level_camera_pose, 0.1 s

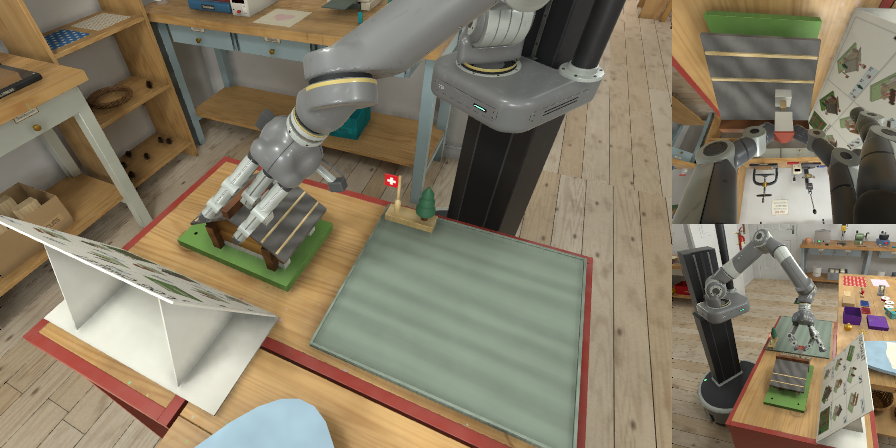R -158 439 522, -55 80 23, -45 -6 -89, 19, tips 0 -23 175, 30 95 176, 0 19 177, -30 108 170. Camera 633, -4 71 70, 100 5 0
R461610381445580523455494411019t500500500i500500500m500500500r500500500

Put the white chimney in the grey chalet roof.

R460611381446581523454494412004t500510496m500484494
